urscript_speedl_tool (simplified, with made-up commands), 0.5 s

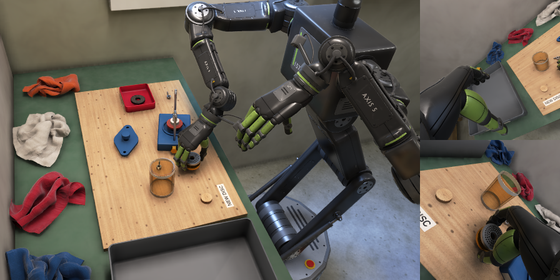R 24 884 868, -2 100 -2, -79 -2 -61, 53, tips 15 12 125, 23 80 125, 6 81 125, -10 40 66, -21 39 59. L 170 555 642, 0 100 0, 94 0 34, 96, tips 15 12 123, 21 -106 124, 4 -106 125, -13 -107 122, -28 -104 102. Base. Camera 926, 6 67 74, 100 -9 0

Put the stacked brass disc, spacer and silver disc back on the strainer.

right: speedl(in_tool([0.000, 0.000, 0.000, 0.00, 0.00, 0.00]), a=5)
right: rq_move(169)
right: set_thumb([0.002, 0.036, -0.006])
right: set_index([0.000, -0.018, -0.002])
right: set_middle([0.000, -0.018, -0.003])
right: set_ring([0.000, 0.000, -0.006])
right: set_little([-0.001, 0.000, -0.004])
left: speedl(in_tool([0.000, 0.000, 0.000, 0.00, 0.00, 0.00]), a=5)
left: rq_move(0)
left: set_thumb([0.000, 0.000, 0.000])
left: set_index([0.000, 0.000, 0.000])
left: set_middle([0.000, 0.000, 0.000])
left: set_ring([0.000, 0.000, 0.000])
left: set_little([0.000, 0.000, 0.000])
set_base([0.000, 0.000, 0.000])
